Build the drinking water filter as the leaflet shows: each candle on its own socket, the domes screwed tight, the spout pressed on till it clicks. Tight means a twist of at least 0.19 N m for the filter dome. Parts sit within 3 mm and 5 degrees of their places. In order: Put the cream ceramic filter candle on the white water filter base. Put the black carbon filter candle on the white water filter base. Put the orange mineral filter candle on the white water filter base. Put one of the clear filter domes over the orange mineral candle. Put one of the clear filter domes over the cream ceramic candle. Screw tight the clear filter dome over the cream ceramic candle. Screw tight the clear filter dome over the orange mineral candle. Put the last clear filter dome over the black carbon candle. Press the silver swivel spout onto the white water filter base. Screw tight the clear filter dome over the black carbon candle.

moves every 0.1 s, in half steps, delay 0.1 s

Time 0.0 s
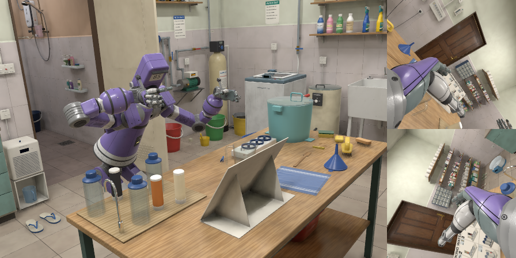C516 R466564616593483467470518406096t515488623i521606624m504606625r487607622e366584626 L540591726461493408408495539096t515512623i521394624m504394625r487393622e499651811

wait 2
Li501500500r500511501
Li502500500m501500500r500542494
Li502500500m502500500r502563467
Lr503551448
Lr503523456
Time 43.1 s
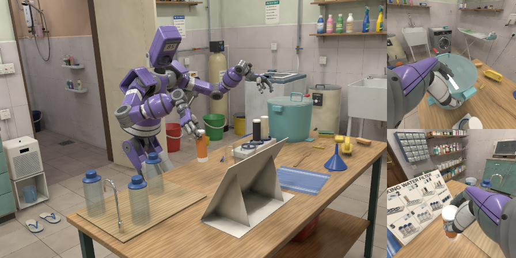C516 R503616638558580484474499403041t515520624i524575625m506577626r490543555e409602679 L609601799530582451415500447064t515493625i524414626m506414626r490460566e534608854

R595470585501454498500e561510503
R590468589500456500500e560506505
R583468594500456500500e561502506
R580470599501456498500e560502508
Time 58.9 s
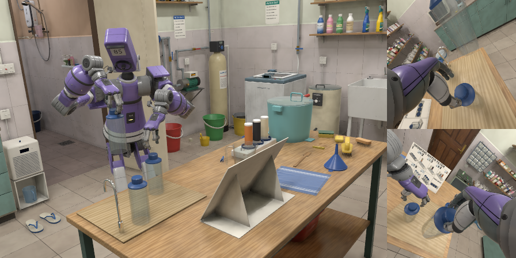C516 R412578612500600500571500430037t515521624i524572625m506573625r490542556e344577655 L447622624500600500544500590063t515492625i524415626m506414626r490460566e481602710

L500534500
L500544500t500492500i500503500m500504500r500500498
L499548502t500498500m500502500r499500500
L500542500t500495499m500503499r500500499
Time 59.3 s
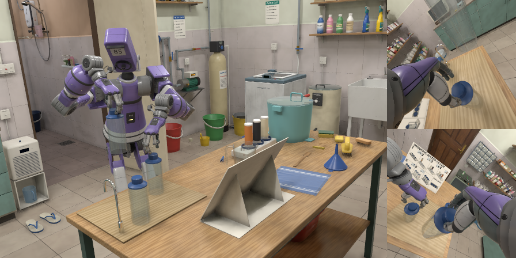C516 R412578612500600500571500430037t515521624i524572625m506573625r490542556e344577655 L447628624500600500544500590058t515489625i524416626m506416626r490460566e481605711

L500528500t500502500m500500499r500500501
L500518500t500499500i500502500m500503500
L500508500t500496500i500505499m500504500
L500504500t500495500i500505500
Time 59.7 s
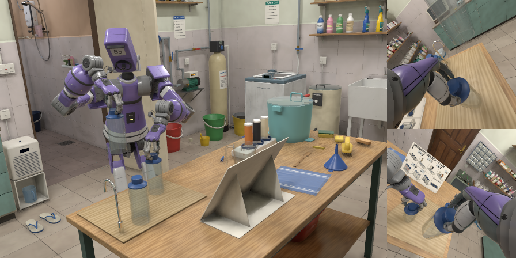C516 R412578612500600500571500430037t515521624i524572625m506573625r490542556e344577655 L447635624500600500544500590054t515487625i524418626m506419625r490460566e480609712

Lt500496500i500505500m500505500
Lt500496500i500505500m500504500
Lt500496500i500505500m500504500
Lt500496500i500501500m500504500
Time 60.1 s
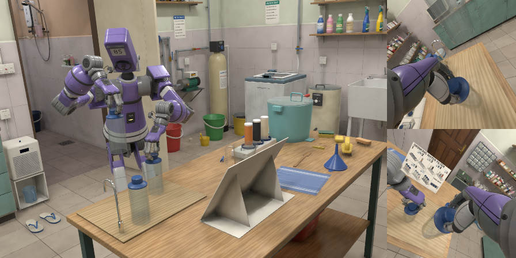C516 R412578612500600500571500430037t515521624i524572625m506573625r490542556e344577655 L447635624500600500544500590043t515482625i524424625m506425625r490460566e480609713

Lt500501500i500499500m500504500
Lt500500499i500501500m501500500
Lt500493498i499505499m500502499r500500499
Lt501486498i499507499m500504499r500500497
Lt501485498i499508499m500506499
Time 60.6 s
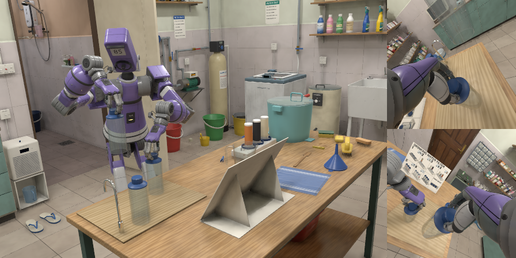C516 R412578612500600500571500430037t515521624i524572625m506573625r490542556e344577655 L447635624500600500544500590040t515481624i524426625m506427625r490460566e480609713

L502494501r500500497
L502486504500496500500t501486497i499510498m500508498r500500497
L513470509500486500500t501485497
L525454517500472500500r500500497
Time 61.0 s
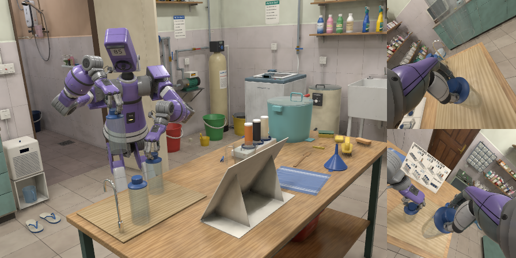C516 R412578612500600500571500430037t515521624i524572625m506573625r490542556e344577655 L447634625500600500543500590037t515479624i524426626m506427625r490460562e481609713

L543436530500450500500t501483496r500499497
L558424540500432500500m500508497e541480518
L567418547500422500500r500499498e537472513
L572416550502416501500r500499498e528466505
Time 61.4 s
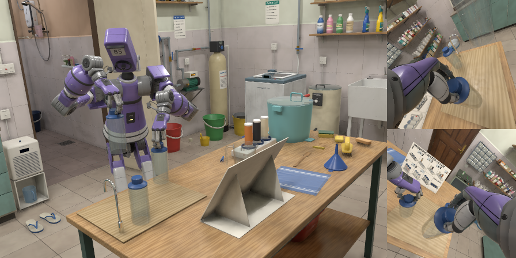C516 R412578612500600500571500430037t515521624i524572625m506573625r490542556e344577655 L456622630500600500510501599037t515479624i524427625m506428625r490459558e487606716

L574414551502412501500e517458497
L576412552503410499500e519440494
L574412551501412498500e528410498
L574416548501414498500e547364516
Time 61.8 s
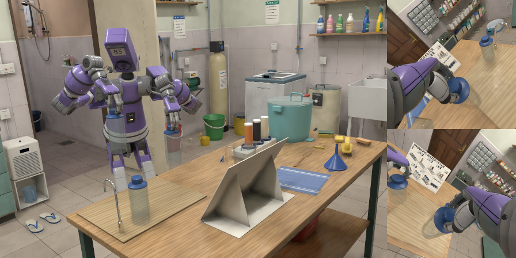C516 R412578612500600500571500430037t515521624i524572625m506573625r490542556e344577655 L469607640499600499457500590037t515479624i524427625m506428625r490458556e492597716

L569418545503420499500e548332533
L564428544503428499500e527340535
L549442534500444500500e508382530
L531462522500464500500e500428522
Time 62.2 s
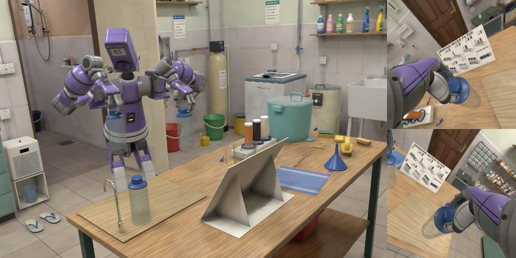C516 R412578612500600500571500430037t515521624i524572625m506573625r490542556e343577655 L484590649500600500413500550037t515479624i524427625m506428625r490458556e501567721

L516480511500480500500e496458509
L505492503
hold
hold
